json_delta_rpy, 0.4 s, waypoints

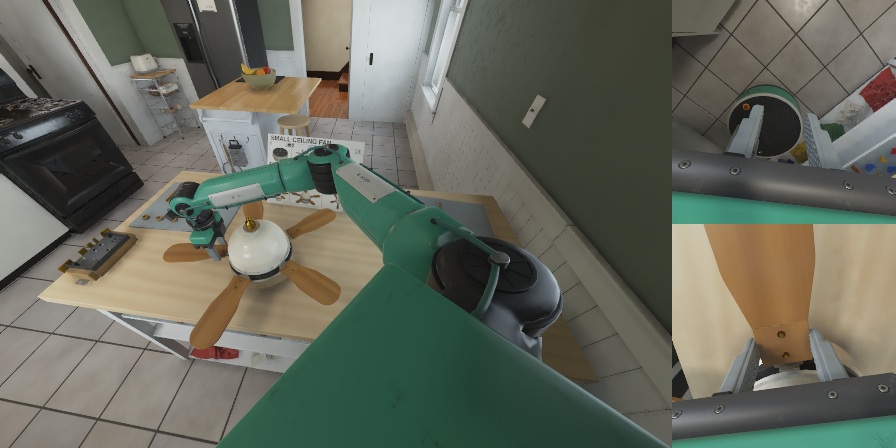R 689 -133 104, 0 0 -100, 72 -70 0, 51. L 245 556 298, 0 0 -100, 94 -35 0, 42. Base. Head -47 45. Camera 109 -57 675, 48 -52 -71, -73 -68 0

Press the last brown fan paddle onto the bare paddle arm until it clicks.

{"right": {"position": {"x": -0.2, "y": 0.4, "z": -12.7}, "rotation": {"roll": 0.0, "pitch": -0.3, "yaw": 0.0}, "grip": 0.37}, "left": {"position": {"x": -0.1, "y": -0.1, "z": 0.2}, "rotation": {"roll": 0.1, "pitch": 0.0, "yaw": 0.0}}}
